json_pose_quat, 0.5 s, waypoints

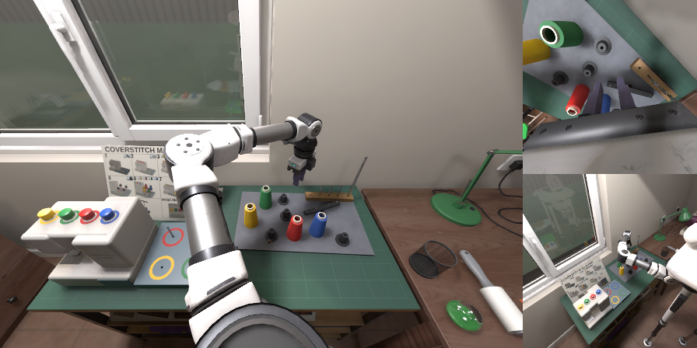R 775 -141 160, -1 0 -100, 77 -64 -1, 26. Base. Head 0 42. Camera 254 0 660, 74 0 -67, 0 -100 0
{"arm": {"position": [0.775, -0.141, 0.160], "rotation": [0.004, -0.906, -0.422, 0.006], "gripper": 0.026}, "base": [0.000, 0.000, 0.000], "head": [0.001, 0.732]}

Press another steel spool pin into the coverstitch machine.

{"arm": {"position": [0.818, -0.258, 0.124], "rotation": [0.001, -0.912, -0.411, 0.005]}}
